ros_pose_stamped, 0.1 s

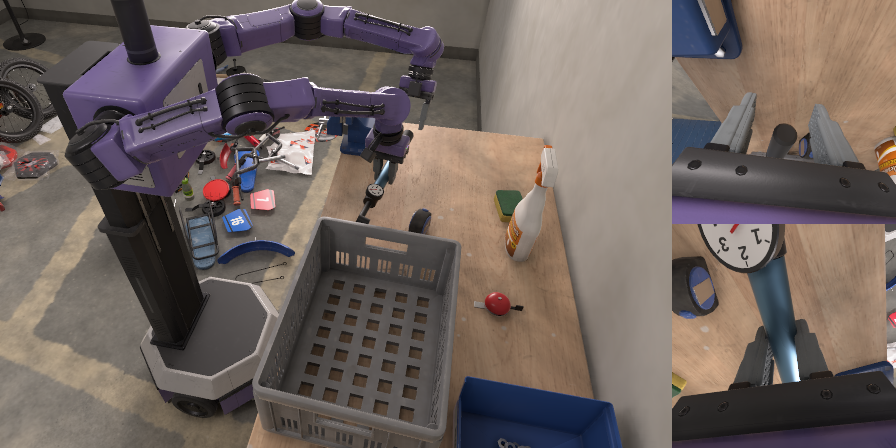R 582 66 996, 2 8 -100, -98 22 0, 26. L 622 305 1004, -7 -42 -91, 98 -18 0, 58. Camera 636 -858 1742, -13 69 -71, 98 20 1
right_pose: {position: {x: 0.5821, y: 0.0658, z: 0.9958}, orientation: {x: -0.626, y: 0.779, z: 0.025, w: 0.034}}
right_gripper: {position: 0.0264}
left_pose: {position: {x: 0.6221, y: 0.3053, z: 1.0037}, orientation: {x: 0.749, y: 0.626, z: -0.165, w: 0.140}}
left_gripper: {position: 0.0575}

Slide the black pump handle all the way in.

right_pose: {position: {x: 0.5825, y: 0.0429, z: 1.0638}, orientation: {x: -0.602, y: 0.798, z: 0.026, w: 0.035}}
right_gripper: {position: 0.0000}
left_pose: {position: {x: 0.6261, y: 0.3268, z: 1.0181}, orientation: {x: 0.749, y: 0.626, z: -0.165, w: 0.139}}
